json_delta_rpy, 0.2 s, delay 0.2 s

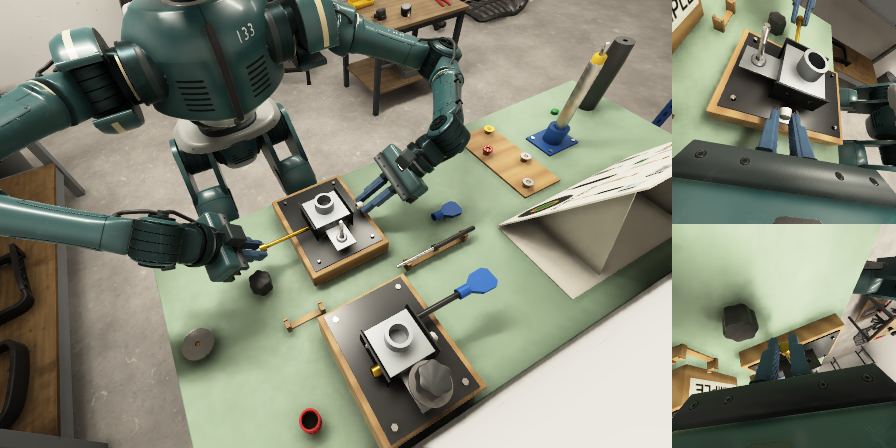R 390 -80 62, -17 57 -80, -98 0 21, 15. L 393 159 60, -14 -77 -63, -98 1 21, 15. Base. Camera 782 -88 606, -55 25 -80, 47 88 -5

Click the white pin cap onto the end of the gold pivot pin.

{"right": {"position": {"x": 0.7, "y": 5.0, "z": 0.1}, "grip": 0.07}, "left": {"grip": 0.07}}
